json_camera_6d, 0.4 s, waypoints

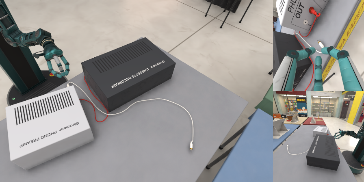R -388 -91 931, 39 91 15, -41 3 91, 19, tips 0 -18 153, 15 9 152, -16 9 152. Base. Camera 1563, 6 -61 -79
{"arm": {"position": [-0.388, -0.091, 0.931], "rotation": [-0.823, 0.415, -0.387, -0.413, 0.030, 0.910], "gripper": 0.019, "thumb": [0.000, -0.018, 0.153], "index": [0.015, 0.009, 0.152], "middle": [-0.016, 0.009, 0.152]}, "base": [0.000, 0.000, 0.000]}

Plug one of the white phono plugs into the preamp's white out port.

{"arm": {"position": [-0.367, -0.038, 0.938], "rotation": [-0.833, 0.405, -0.376, -0.425, -0.035, 0.904], "gripper": 0.019, "thumb": [0.000, -0.018, 0.153], "index": [0.016, 0.009, 0.152], "middle": [-0.016, 0.009, 0.152]}, "base": [0.000, 0.000, 0.000]}
